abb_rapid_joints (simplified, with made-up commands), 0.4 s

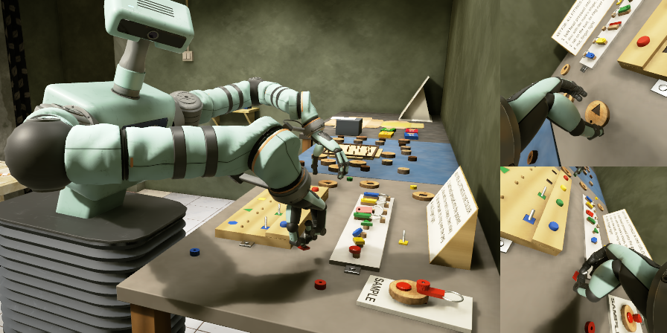R joints 93 74 -67 93 126 -64 -8, 625 -203 830, 1 0 -100, 50 87 0, 0, tips 15 31 90, 16 44 92, 5 36 58. L joints 85 93 -62 121 90 -67 67, 564 278 837, 0 0 -100, -98 18 1, 60, tips 13 -3 104, 20 -76 105, 5 -76 105. Torso joints 91. Base. Camera 776 -846 1118, -35 91 -23, 93 37 1
T_ROB_R: MoveAbsJ [93.3,74.1,-67.2,92.6,125.6,-63.5,-8.0], v10, fine, tool0;
T_ROB_R: g_MoveTo 0.0;
T_ROB_R: Set_thumb [14.5,31.1,90.5];
T_ROB_R: Set_index [16.2,44.3,92.0];
T_ROB_R: Set_middle [5.2,36.4,57.9];
T_ROB_L: MoveAbsJ [85.5,93.2,-62.0,121.2,89.5,-67.2,66.6], v10, fine, tool0;
T_ROB_L: g_MoveTo 60.3;
T_ROB_L: Set_thumb [12.7,-3.1,104.2];
T_ROB_L: Set_index [19.8,-75.7,105.4];
T_ROB_L: Set_middle [5.5,-76.2,105.0];
Set_torso [91.2];
Set_base [0.0,0.0,0.0];

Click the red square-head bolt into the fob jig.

T_ROB_R: MoveAbsJ [100.4,68.0,-69.0,96.2,126.2,-65.2,-3.1], v300, fine, tool0;
T_ROB_R: Set_thumb [15.4,33.2,89.4];
T_ROB_R: Set_index [16.8,41.9,91.0];
T_ROB_R: Set_middle [5.2,36.4,57.8];
T_ROB_L: g_MoveTo 60.7;
T_ROB_L: Set_thumb [12.9,-2.8,104.2];
T_ROB_L: Set_index [19.8,-76.2,105.4];
T_ROB_L: Set_middle [5.0,-76.3,105.2];
